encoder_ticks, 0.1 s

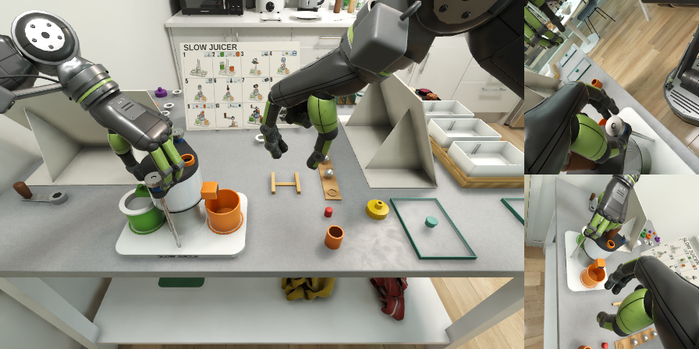R joints 100 36 -60 113 96 -86 27, 386 -45 1128, 0 -1 -100, 57 82 -1, 35, tips 15 22 125, 24 72 126, 7 72 125, -10 40 66, -22 39 60. L joints 102 51 -85 92 131 -86 -61, 432 184 1043, 0 0 -100, 27 96 0, 37, tips 14 -20 125, 24 -72 125, 6 -72 126, -10 -42 59, -22 -41 53. Torso joints 360. Base. Head 0 41. Camera 107 1 1337, 75 0 -66, 0 -100 0
3191,2452,1368,3335,3144,1065,2353,35,15,22,125,24,72,126,7,72,125,-10,40,66,-22,39,60,3212,2632,1079,3094,3539,1065,1358,37,14,-20,125,24,-72,125,6,-72,126,-10,-42,59,-22,-41,53,360,0,0,2048,2048,2518

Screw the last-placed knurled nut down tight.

3193,2452,1368,3334,3145,1063,2353,35,15,22,125,24,72,126,7,71,125,-10,41,66,-21,40,59,3246,2698,1051,3190,3479,1188,1561,41,15,-19,125,24,-75,125,6,-74,126,-10,-41,64,-21,-39,56,360,0,0,2048,2047,2519
